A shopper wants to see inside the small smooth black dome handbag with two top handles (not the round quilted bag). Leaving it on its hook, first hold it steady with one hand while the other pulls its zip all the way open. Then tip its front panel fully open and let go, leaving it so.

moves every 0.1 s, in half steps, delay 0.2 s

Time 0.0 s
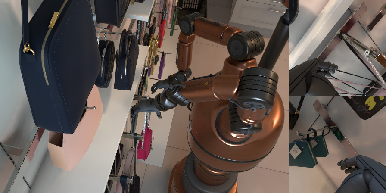C555 R535909541501600500401501517081t513490603i518589604m503590605r489590602e563789558 L509783428500600500598500483080t513510603i518411604m503411605r489410602e579684388

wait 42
Lt502499500i500499500
Lt523485502i501495498m500495499r500499500
Lt545460494i502481490m500484497r499491497
Lt547436477i504473482m500474491r498479490
Lt521425462i504477482m500469483r497476485
Lt492438464m500477485r497483488
Lt482462476i501496495m500488490r498491492
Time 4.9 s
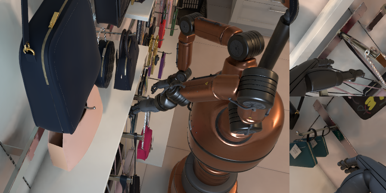C555 R535909541501600500401501517081t513490603i518589604m503590605r489590602e563789558 L509783428500600500598500483053t566451586i521386589m503384597r488391594e579684388

Lt490485489i499501501r499496496
Lt495500501i495515513m500512509r500502502
Lt495515510i492542523m500549518r501527514
Lt487527512i493564519m501581497r504568507
Lt477536505i497557508m502573467r505578473
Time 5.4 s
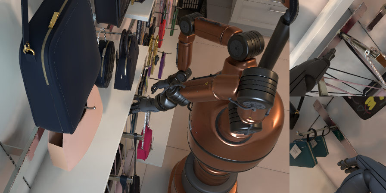C555 R535909541501600500401501517081t513490603i518589604m503590605r489590602e563789558 L509783428500600500598500483018t550416564i519390592m503380593r486384588e579684388

Lt475534496i500539498m502541462r504553458
Lt482522495
Lt489513496r501502487
Lt496504499m500501495r501501494
R504496500498500499500 L503498499t497503498i500502500r500500496
